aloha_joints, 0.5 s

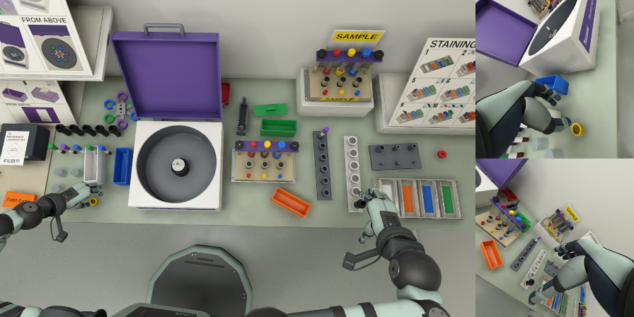R joints 157 -7 -77 101 -75 -28 -4, 406 -413 353, 0 0 -100, 100 0 0, 81, tips 13 -10 103, 18 89 104, 3 90 105, -11 90 102. L joints 150 98 40 130 65 0 -87, 383 315 80, -1 -3 -100, -84 54 0, 35, tips 12 -16 104, 20 -63 105, 5 -63 105, -9 -34 55. Torso joints 666. Base. Camera 328 -148 1036, 24 3 -97, 13 -99 0
[2.624, 1.709, 0.692, 2.265, 1.126, -0.006, -1.511, 0.43, 0.012, -0.016, 0.104, 0.020, -0.063, 0.105, 0.005, -0.063, 0.105, -0.009, -0.034, 0.055, 2.746, -0.116, -1.342, 1.762, -1.307, -0.485, -0.078, 1.00, 0.013, -0.010, 0.103, 0.018, 0.089, 0.104, 0.003, 0.090, 0.105, -0.011, 0.090, 0.102, 0.666, 0.000, 0.000, 0.000]

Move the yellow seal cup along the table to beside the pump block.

[2.523, 1.834, 0.757, 2.267, 1.145, 0.130, -1.541, 0.43, 0.012, -0.016, 0.105, 0.020, -0.063, 0.106, 0.005, -0.063, 0.105, -0.009, -0.034, 0.055, 2.745, -0.116, -1.342, 1.761, -1.306, -0.484, -0.078, 1.00, 0.013, -0.010, 0.103, 0.018, 0.089, 0.104, 0.003, 0.090, 0.105, -0.011, 0.090, 0.102, 0.666, 0.000, 0.000, 0.000]
